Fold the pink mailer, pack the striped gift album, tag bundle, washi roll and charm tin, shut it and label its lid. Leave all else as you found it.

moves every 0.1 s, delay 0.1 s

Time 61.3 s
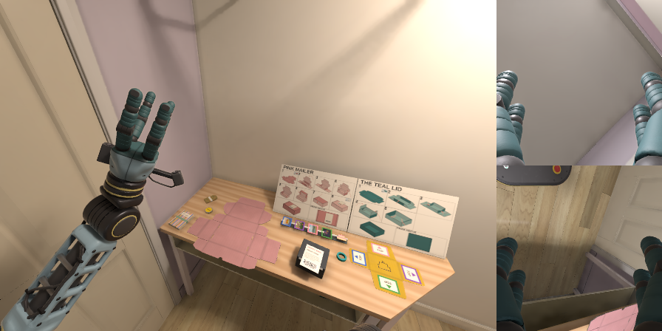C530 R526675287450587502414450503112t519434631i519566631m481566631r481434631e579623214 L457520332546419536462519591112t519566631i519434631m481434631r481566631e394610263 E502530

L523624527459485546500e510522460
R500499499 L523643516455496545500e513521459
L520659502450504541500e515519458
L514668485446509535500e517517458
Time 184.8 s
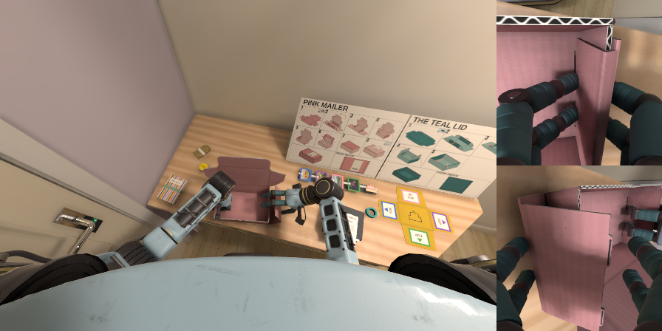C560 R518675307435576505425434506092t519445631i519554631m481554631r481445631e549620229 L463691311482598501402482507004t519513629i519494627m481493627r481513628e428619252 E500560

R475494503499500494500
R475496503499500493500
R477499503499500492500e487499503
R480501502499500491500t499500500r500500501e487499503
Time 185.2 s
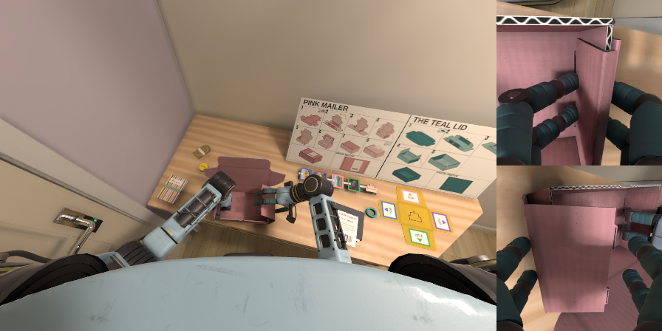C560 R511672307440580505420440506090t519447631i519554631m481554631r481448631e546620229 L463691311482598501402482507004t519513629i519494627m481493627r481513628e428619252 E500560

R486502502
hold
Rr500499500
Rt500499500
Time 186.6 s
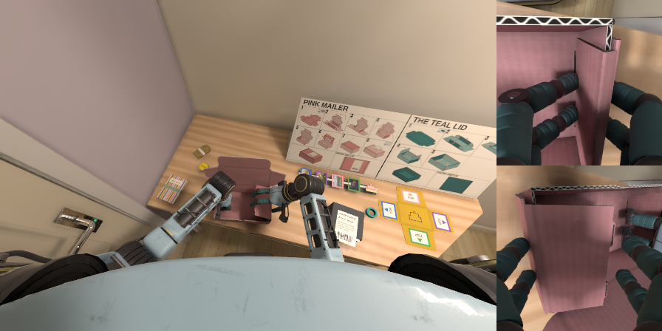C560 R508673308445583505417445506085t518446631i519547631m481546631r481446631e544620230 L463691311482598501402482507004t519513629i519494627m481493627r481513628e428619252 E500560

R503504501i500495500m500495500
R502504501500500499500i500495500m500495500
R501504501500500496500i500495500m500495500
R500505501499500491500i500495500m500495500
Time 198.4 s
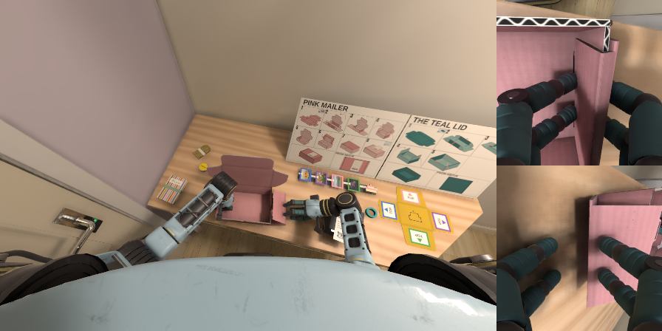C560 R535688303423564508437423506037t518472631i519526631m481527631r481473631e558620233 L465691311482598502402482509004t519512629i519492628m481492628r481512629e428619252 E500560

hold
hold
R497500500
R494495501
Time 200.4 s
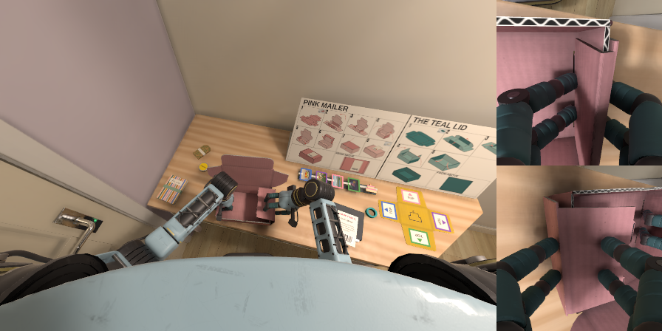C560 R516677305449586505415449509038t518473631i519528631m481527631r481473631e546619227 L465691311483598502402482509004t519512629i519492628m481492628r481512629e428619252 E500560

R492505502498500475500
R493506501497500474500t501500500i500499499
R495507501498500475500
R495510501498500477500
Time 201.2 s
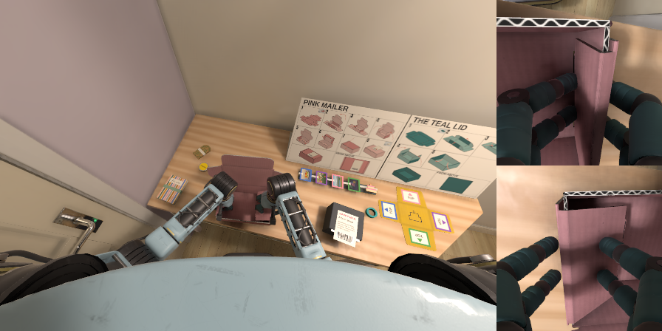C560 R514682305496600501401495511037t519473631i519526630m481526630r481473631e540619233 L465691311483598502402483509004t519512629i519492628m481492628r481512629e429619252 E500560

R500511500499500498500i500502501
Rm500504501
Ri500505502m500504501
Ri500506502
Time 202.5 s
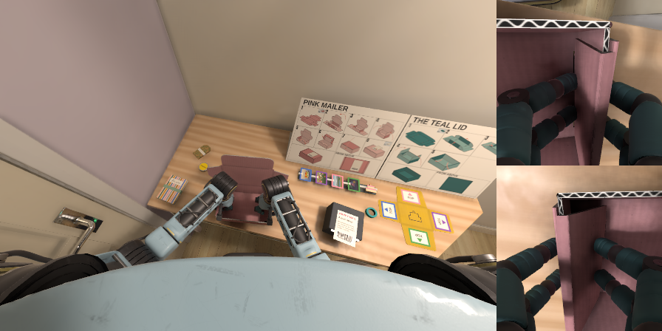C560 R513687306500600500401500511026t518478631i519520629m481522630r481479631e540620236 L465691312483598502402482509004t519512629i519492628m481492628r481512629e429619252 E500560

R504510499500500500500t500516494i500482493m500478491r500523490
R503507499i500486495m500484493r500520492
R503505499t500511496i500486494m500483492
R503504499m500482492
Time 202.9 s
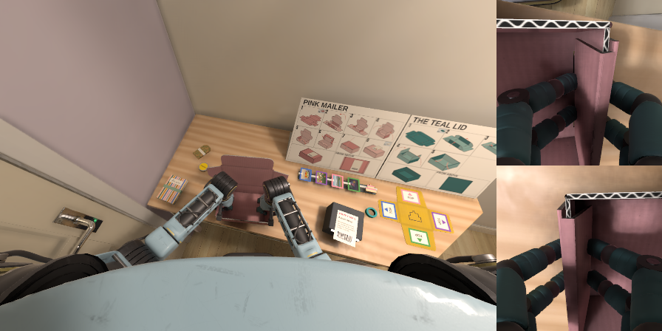C560 R515688306500600500401500511012t518485628i519513627m481514629r481485628e540620236 L465691312483598502402482509004t519512629i519492628m481492628r481512629e429619252 E500560

R504503499
R505502499
R505502499
R505502499t500509497i500484493m500480490r500516493
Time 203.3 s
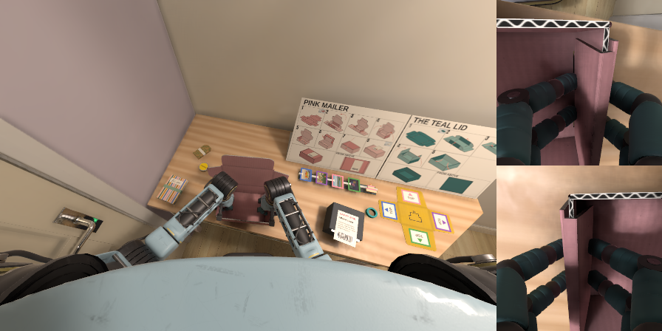C560 R516688305500600500401500511012t518486628i519514627m481515629r481486628e541620235 L465691311483598502402483509004t519512629i519492628m481492628r481512629e429619252 E500560

R505502499
R505503499
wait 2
R506502499500500504500t500512494i500476488m500473484r500521489
R507502499501500509500t500513494i500474487m500471483r500522488
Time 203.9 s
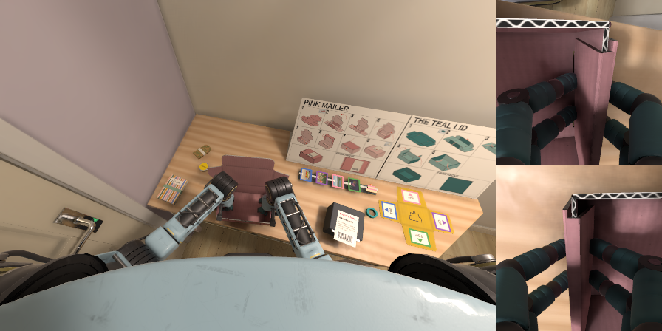C560 R516688305499600500401499511012t518487628i519515628m481516630r481487628e542620234 L465691311483599502402483509004t519512629i519492628m481492628r481512629e429619252 E500560

R508502499501500513500r500523488e507500490
R508502499502500515500
R507502499501500514500i500473486m500470483r500521489
R507502499501500512500t500511495i500472485m500469482
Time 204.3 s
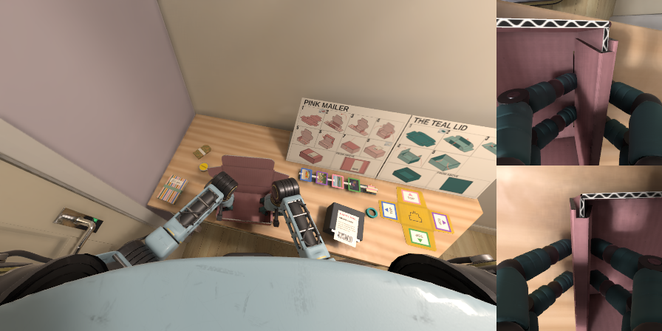C560 R517688305488599501401488511011t518488628i519516628m481516630r481489627e543620232 L465691311483599502402483509004t519512629i519492628m481492628r481512629e429619252 E500560

R506502499501500508500i500471484m500469481r500520490
hold
hold
Rt500509496i500470483m500468480r500518491
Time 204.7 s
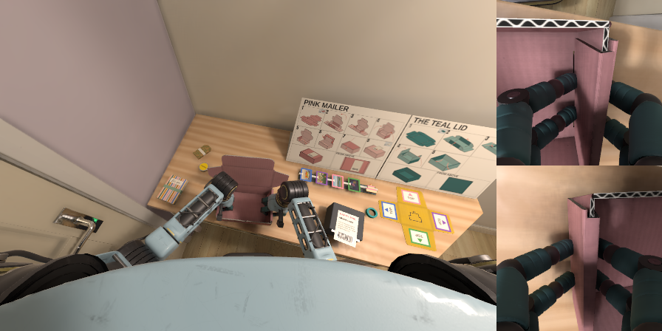C560 R517688305478598503403478510011t518489627i519516629m481517630r481490627e545620231 L465691311483599502402483509004t519512629i519492628m481492628r481512629e429619252 E500560

hold
hold
R505501499500500506500t500512494i500466478m500464475r500523488
R506501499501500512500t500513494i500465477m500463474r500524487
R507500499502500516500m500462474
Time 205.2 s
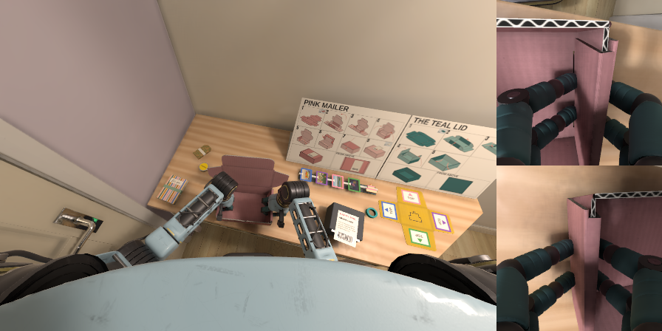C560 R517688305476597503404475511010t518490627i519516629m481516630r481490627e545620230 L465691311483599502402483509004t519512629i519492628m481492628r481512629e429619252 E500560

R506500500502500517500i500466477
R505499500502500515500i500470480m500469478r500521489
R505499500502500513500t501510496i500470479m500468477
Rr500520489
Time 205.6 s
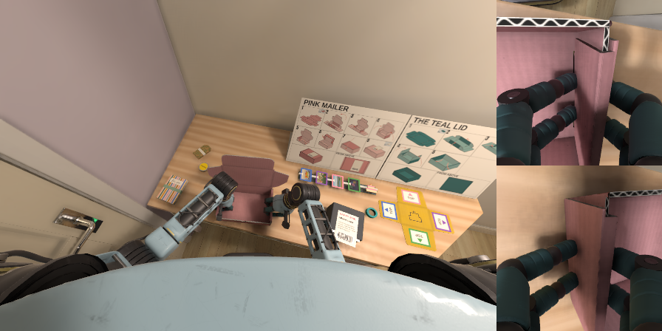C560 R517689305460592504409460510004t518492626i519512628m481512629r481493626e547620229 L465691311483598502402483509004t519512629i519492628m481492628r481512629e429619252 E500560

Ri500469478m500467476r500519490
hold
hold
Rt500508497i500468477m500467475
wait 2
R502498500499500494500t500504499i500475484m500473482r500513495
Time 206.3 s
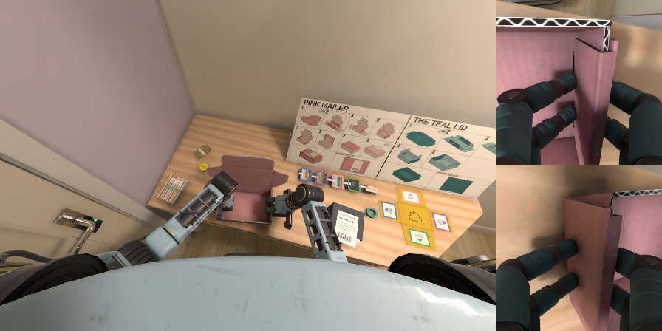C560 R517689305456590505411456510004t519492626i519512628m481512629r481493625e548620229 L465691311483598502402483509004t519512629i519492628m481492628r481512629e429619252 E500560

R500498500499500487500t500501501i500478487m500476485r500508498
R499498500498500480500t500499502i500481489m500479487r500505500
R499498500498500477500t500499501i500483490m500481488r500504500e487499506
R499500500498500476500t500499501i500483490m500482490r500503500
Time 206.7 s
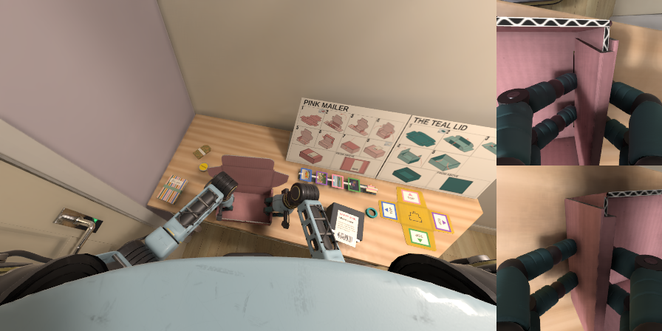C560 R517689305466594504407466511005t519491627i519512628m481512629r481492627e547620229 L465691311483598502402483509004t519512629i519492628m481492628r481512629e429619252 E500560

R499501500498500477500t500499501i500484491m500483490r500503500
R500502500498500479500t500499501i500486492m500484491r500503500
R500503500498500482500i500487493m500486492
R501504500498500486500t500499500i500488494r500503499
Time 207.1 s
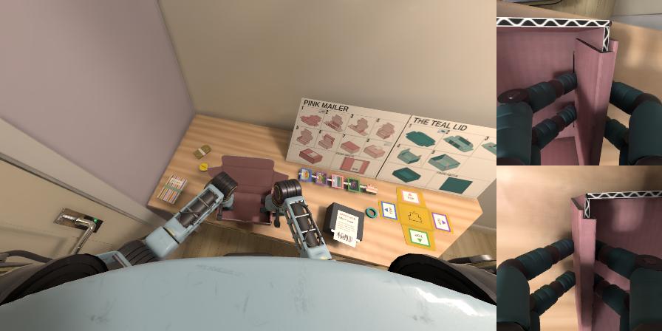C560 R517689305490600502401490511005t518489628i519510627m481511628r481490628e543620232 L465692311483598502402483509004t519512629i519492628m481492628r481512629e429619252 E500560

R501505500498500489500i500489494m500488493
R502505500i500490495
Rm500489494
Ri500492496m500490495
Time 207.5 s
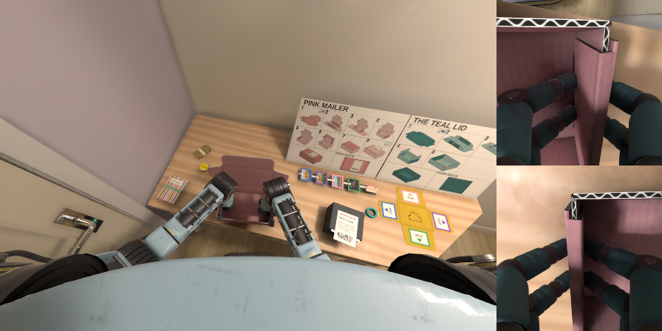C560 R516689305504600500401504511005t518488628i519509626m481510627r481489628e541620235 L465692311483599502402483509004t519512629i519492628m481492628r481512629e429619252 E500560

hold
hold
R500500501500500500500
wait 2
Rt500501500i500492497m500491496
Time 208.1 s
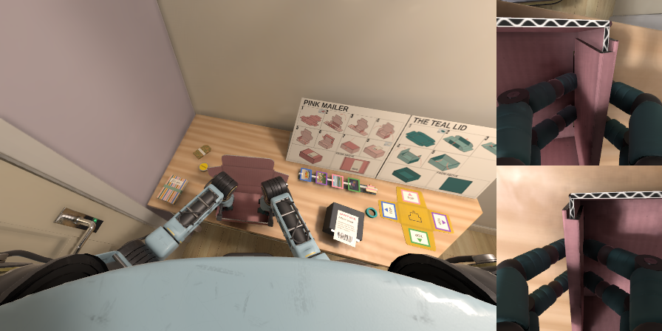C560 R516689305505600500401505511006t518487628i519509626m481510627r481489628e540620236 L465692311483598502402483509004t519512629i519492628m481492628r481512629e429619252 E500560

R500500501500500500500
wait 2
Rr500506498
hold
R501502500t500501500i500496498m500496498r500503499 L497509498499501500500t500495498i500507497m500507497r500492497
R503504500499499501500t500501500i500500499m500500499r500499500 L497507499t500501500i500501500m500501500r500501500
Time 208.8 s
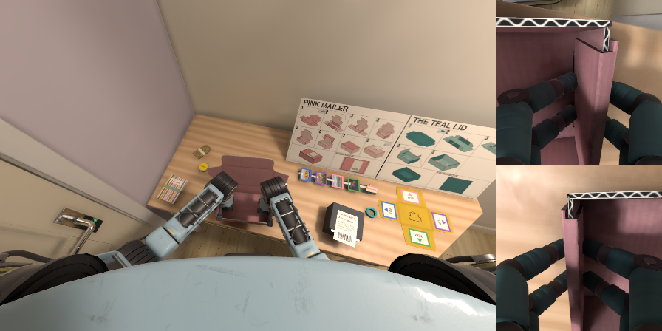C560 R516689305506600500401506512006t518487629i519509626m481510627r481488628e540620236 L465692311483598502402483509004t519512629i519492628m481492628r481512629e429619252 E500560

R503505499t500498500i500502500m500502500r500498500 L498506499t500502500i500498500m500498500r500502500
Rt500495500i500504500m500504500r500496500 L498504499500501499500t500504500i500496500m500496500r500504500
R502503500500500501500t500490501i500509502m500509502r500491501 L498502499499501497500t500510501i500487502m500487502r500510501
R502501499500500502500t500491502i500514504m500513503r500490502 L498499499499500493500t500512501i500482503m500482503r500512501
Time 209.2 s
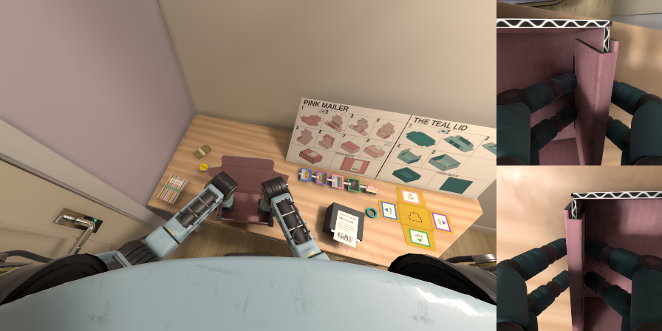C560 R517689305505600500401505511012t518484629i519512626m481513627r481486628e540620235 L465692311483599502402483511009t519516629i519490627m481490627r481515629e429619251 E500560

R502499499500500503500t500493502i500516505m500514503r500491502 L498495499499500489500t500508502i500481504m500484503r500509502
R501497498501500505500t500496501i500509503m500508502r500494502 L499493499499500486500i500490502m500491502
R501497499501500505500t500497500i500503501r500496501 L498494499499500488500t500501501i500497501m500497501
R501498499i500500501 L499496500i500501500
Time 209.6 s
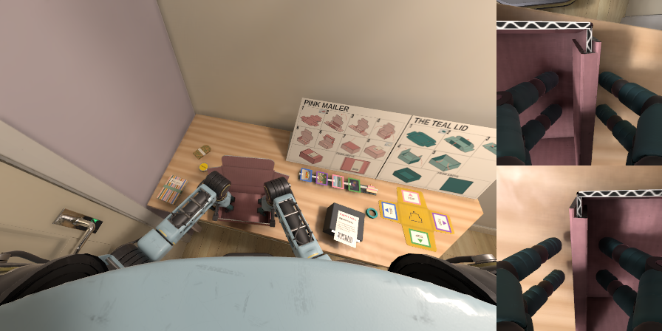C560 R517689304502600500401502511034t518476631i519526630m481526630r481476631e541620234 L465691310494600500401494511037t519525631i519473631m481474631r481525631e426619249 E500560

Rt500499501 L499498500500500496500
hold
Rr500499500
hold
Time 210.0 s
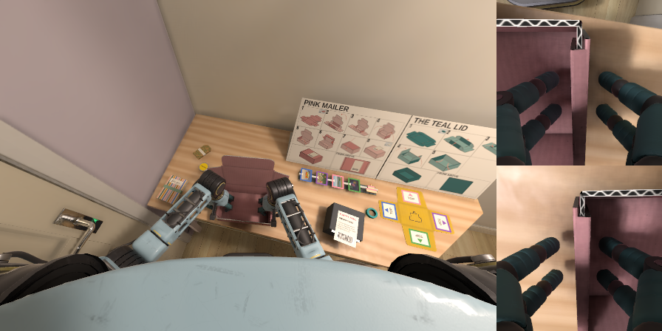C560 R517689305500600500401500511036t518474631i519526631m481526631r481475631e542620233 L465690311499600500401499511036t519526631i519474631m481474631r481526631e424619248 E500560

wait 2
L501500499
R501500498 L501501498
hold
R501500497
R501500498
hold
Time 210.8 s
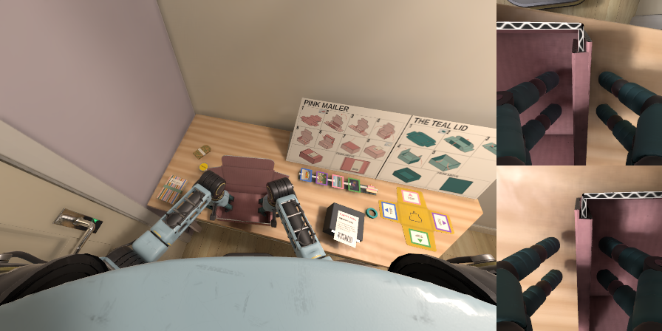C560 R517689304500600500401500511036t518474632i519526631m481526631r481474631e542620233 L465691310499600500401499511036t519526631i519474631m481474631r481526631e424619248 E500560

hold
R500489499 L500486499
R500476500500499500500 L500471498500499500500
R500455500 L500450498
R502443499 L498439499
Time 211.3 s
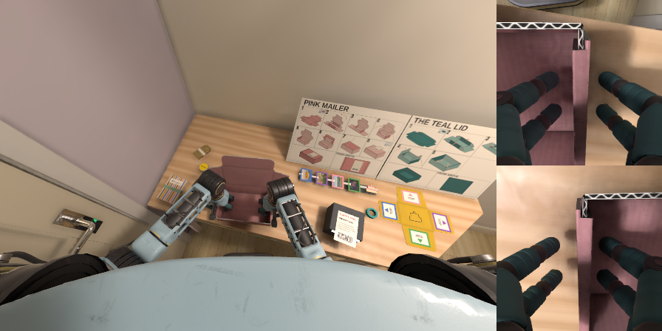C560 R517686304500600500401500511036t518474632i519526631m481526631r481474631e542620232 L465688310500600500401499511036t519526631i519474631m481474631r481526631e423619247 E500560

R513453500 L488451502
R523475500 L479473505
R522498501 L479497504
R515511500 L486510503
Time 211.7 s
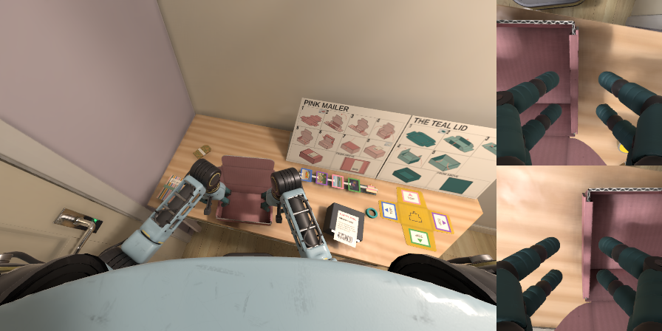C560 R520672305499600501400499510036t518474632i519526631m481526631r481474631e543620231 L462673311500600501401500510036t519526631i519474631m481474631r481526631e420619247 E500560

R506515500e500500500 L494515501
R503514499 L498515499
R501513499 L500514499
R501513498 L500514499500500500500
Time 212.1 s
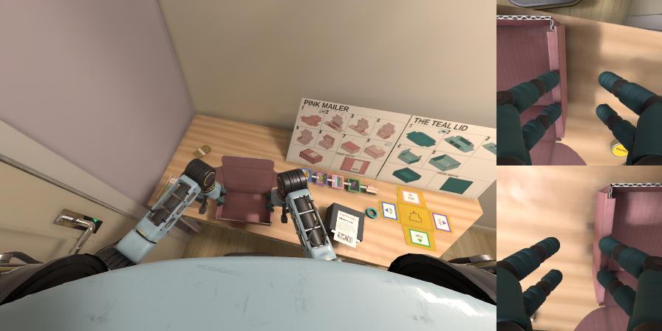C560 R524676305499600500400499510035t518474632i519526631m481526631r481474631e545620231 L459676312500600500401500510036t519526631i519474631m481474631r481526631e418618247 E500560

R501513499 L499514499m500499501
Rm500500501 Li500499502
R501512499 Li500498502m500497502
Ri500502502 Li500497503m500497503
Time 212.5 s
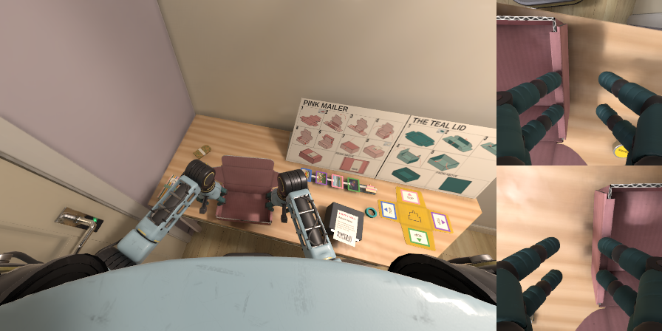C560 R523677306497600501401497510034t518474632i519525630m481525630r481474631e544620233 L459677313502600501401502510034t519526631i519476629m481476629r481526631e418618249 E500560

Rm500501502 Lm500496503
hold
Ri500503503m500502502 Li500497503m500496503
R502509499t500495499i500508503m500507502r500495500 L498509499t500505500i500491503m500491503r500505500
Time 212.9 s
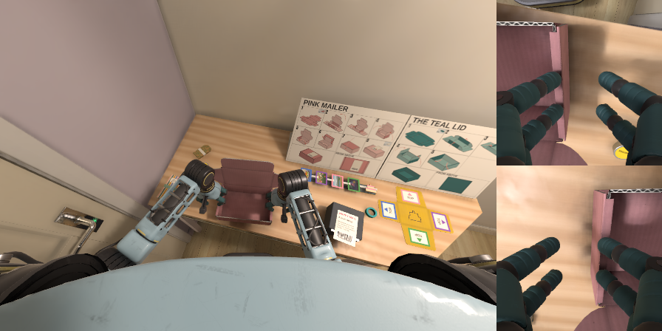C560 R523677306497600501401497510034t518474632i519525630m481525630r481474631e544620233 L459677313502600501401502510034t519526631i519475630m481476630r481526631e418618249 E500560

R502499499t500484499i500522502m500521501r500484500 L498499499t500517500i500477502m500476501r500517500
R502487499i500525502m500524501 L497487500t500528500i500460499m500459498r500528500
R508475498t500489500i500526500m500524500 L490478503t500535500i500445492m500445492r500536500e497499500
R519464498500499498500i500509499m500507499 L479472507i500460493m500461493
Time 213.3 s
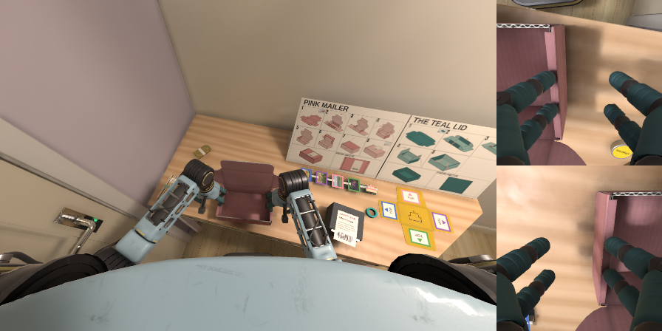C560 R524676305498600500401498510060t518462631i519538632m481539632r481463631e545620231 L459676312501600500401501510063t519541632i519462633m481461632r481539631e418618247 E500560

R538469495i500498499m500498499 L462484512500503501500i500488498m500488498
R554480494500498499500i500493500m500494500 L447500516500507501500i500505502m500506502r500506499
R566490494e528499492 L435515522500510501500i500509504m500509504
R571496496500497500500m500497500e530498492 L430522525500511500500
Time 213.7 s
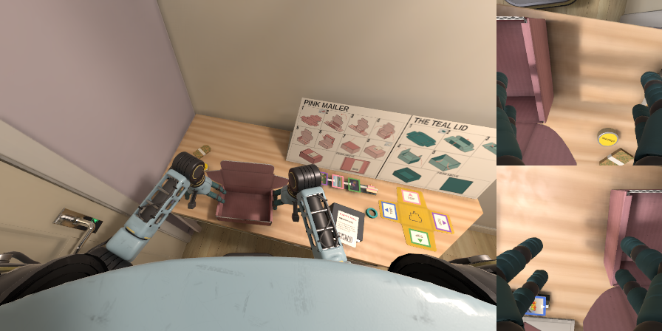C560 R533667304499600500400499509071t518458631i519546631m481545631r481459631e549620230 L449670315500600500401500513112t519566631i519428629m481428628r481566631e413617248 E500560

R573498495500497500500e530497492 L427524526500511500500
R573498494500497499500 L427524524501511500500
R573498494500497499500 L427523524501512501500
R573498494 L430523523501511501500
